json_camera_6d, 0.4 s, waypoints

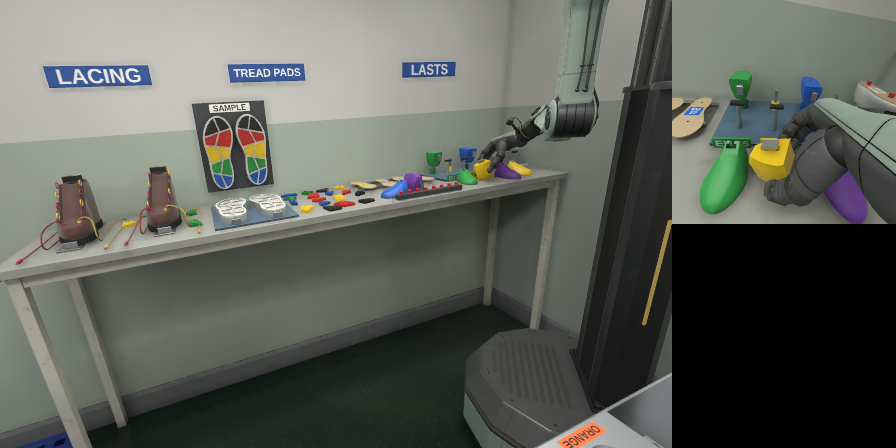R 614 -237 1361, -42 83 36, -1 -40 92, 60, tips 20 17 149, 30 96 150, 9 96 150, -13 48 80. Base. Camera 1111, -7 -95 -31
{"arm": {"position": [0.614, -0.237, 1.361], "rotation": [-0.907, -0.382, -0.174, -0.006, -0.403, 0.915], "gripper": 0.060, "thumb": [0.020, 0.017, 0.149], "index": [0.030, 0.096, 0.150], "middle": [0.009, 0.096, 0.150], "ring": [-0.013, 0.048, 0.080]}, "base": [0.000, 0.000, 0.000]}

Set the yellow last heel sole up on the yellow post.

{"arm": {"position": [0.613, -0.237, 1.360], "rotation": [-0.907, -0.385, -0.171, -0.003, -0.401, 0.916], "gripper": 0.056, "thumb": [0.020, 0.020, 0.149], "index": [0.030, 0.093, 0.150], "middle": [0.009, 0.092, 0.150], "ring": [-0.013, 0.048, 0.080]}, "base": [0.000, 0.000, 0.000]}
